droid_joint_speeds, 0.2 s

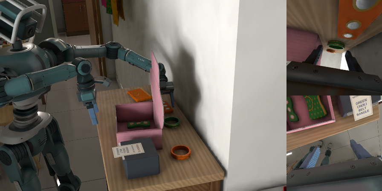R joints 112 38 -99 98 -77 86 -149, 485 -146 181, 12 6 -99, 47 -88 1, 91. L joints 83 47 -99 61 -34 48 -76, 640 248 56, 38 -71 -59, 88 47 1, 68. Torso joints 497. Base. Camera 1131 -1145 801, -36 83 -42, 93 38 -5

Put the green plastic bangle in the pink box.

[0.01, 0.00, 0.00, 0.01, 0.00, 0.00, 0.01, 0.18, -0.08, -0.34, 0.06, -0.41, 0.03, 0.06, -0.06, 0.09, 0.000, 0.000, 0.000, 0.00]
